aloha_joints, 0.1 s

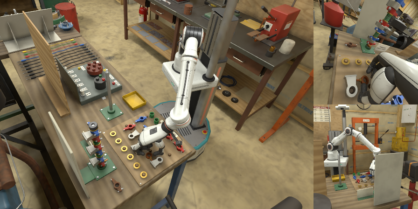R joints -61 48 80 -64 59 96, 515 561 14, 3 9 -100, 95 -31 0, 24, tips 24 35 155, 24 99 156, 9 62 106, -14 57 94, -30 55 85. Torso joints 502. Base. Camera 755 1105 983, -30 -64 -71, -93 35 8
[-1.056, 0.833, 1.389, -1.112, 1.024, 1.670, 0.18, 0.024, 0.035, 0.155, 0.024, 0.099, 0.156, 0.009, 0.062, 0.106, -0.014, 0.057, 0.094, -0.030, 0.055, 0.085, 0.502, 0.000, 0.000, 0.000]

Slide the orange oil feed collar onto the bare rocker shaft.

[-1.056, 0.856, 1.390, -1.125, 1.003, 1.704, 0.18, 0.024, 0.035, 0.155, 0.023, 0.098, 0.156, 0.009, 0.062, 0.106, -0.014, 0.057, 0.094, -0.030, 0.056, 0.085, 0.502, 0.000, 0.000, 0.000]
